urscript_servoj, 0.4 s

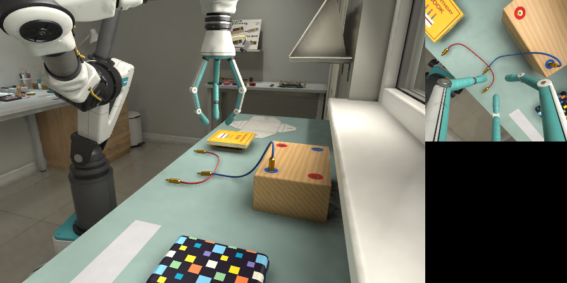R joints -10 121 49 103 -61 97 -62, 522 -289 169, -1 -1 -100, 14 -99 1, 45, tips 0 -29 199, 25 14 200, -26 15 199. Torso joints 108. Base. Camera 581 -968 340, -10 94 -32, 99 10 0
servoj([-0.1748, 2.1141, 0.8633, 1.8060, -1.0692, 1.6968, -1.0901])
rq_move(189)
set_thumb([0.000, -0.029, 0.199])
set_index([0.025, 0.014, 0.200])
set_middle([-0.026, 0.015, 0.199])
set_torso([0.108])
set_base([0.000, 0.000, 0.0000])

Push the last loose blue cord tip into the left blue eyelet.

servoj([-0.2567, 2.0640, 0.7884, 2.0018, -1.1607, 1.5187, -0.7263])
set_index([0.025, 0.014, 0.199])
set_middle([-0.025, 0.015, 0.199])
set_base([0.000, 0.000, 0.0001])
